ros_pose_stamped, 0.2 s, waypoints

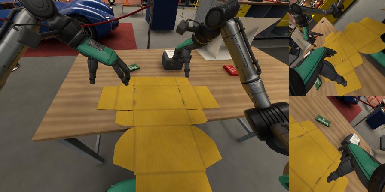R 561 -237 924, -17 -2 -99, 97 17 -17, 72, tips 15 -12 123, 15 105 124, 6 44 76, -10 40 69, -22 38 66. L 480 59 945, 0 2 -100, 10 100 2, 96, tips 15 12 123, 21 -106 124, 4 -106 125, -13 -107 122, -28 -104 102. Base. Head -9 35. Camera 190 -13 1192, 64 -12 -76, -15 -99 4
right_pose: {position: {x: 0.5611, y: -0.2369, z: 0.9239}, orientation: {x: -0.642, y: -0.762, z: 0.064, w: 0.058}}
right_gripper: {position: 0.0717}
right_thumb: {thumb_x: 0.0151, thumb_y: -0.0122, thumb_z: 0.1230}
right_index: {index_x: 0.0154, index_y: 0.1051, index_z: 0.1239}
right_middle: {middle_x: 0.0063, middle_y: 0.0440, middle_z: 0.0762}
right_ring: {ring_x: -0.0099, ring_y: 0.0404, ring_z: 0.0687}
right_little: {little_x: -0.0219, little_y: 0.0382, little_z: 0.0659}
left_pose: {position: {x: 0.4799, y: 0.0587, z: 0.9453}, orientation: {x: -0.048, y: -0.999, z: -0.009, w: 0.001}}
left_gripper: {position: 0.0960}
left_thumb: {thumb_x: 0.0151, thumb_y: 0.0120, thumb_z: 0.1231}
left_index: {index_x: 0.0211, index_y: -0.1057, index_z: 0.1242}
left_middle: {middle_x: 0.0040, middle_y: -0.1062, middle_z: 0.1253}
left_ring: {ring_x: -0.0125, ring_y: -0.1069, ring_z: 0.1216}
left_little: {little_x: -0.0281, little_y: -0.1044, little_z: 0.1022}
base: {forward: 0.0000, left: 0.0000, turn_left: 0.000}
head: {pan: -0.150, tilt: 0.619}

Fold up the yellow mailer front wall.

right_pose: {position: {x: 0.5612, y: -0.2368, z: 0.9238}, orientation: {x: -0.642, y: -0.762, z: 0.064, w: 0.058}}
right_thumb: {thumb_x: 0.0149, thumb_y: -0.0120, thumb_z: 0.1231}
right_index: {index_x: 0.0156, index_y: 0.1057, index_z: 0.1242}
right_middle: {middle_x: 0.0065, middle_y: 0.0438, middle_z: 0.0750}
right_ring: {ring_x: -0.0098, ring_y: 0.0406, ring_z: 0.0666}
right_little: {little_x: -0.0208, little_y: 0.0387, little_z: 0.0602}
left_pose: {position: {x: 0.4800, y: 0.0588, z: 0.9452}, orientation: {x: -0.048, y: -0.999, z: -0.009, w: 0.001}}
base: {forward: -0.0002, left: 0.0002, turn_left: 0.000}
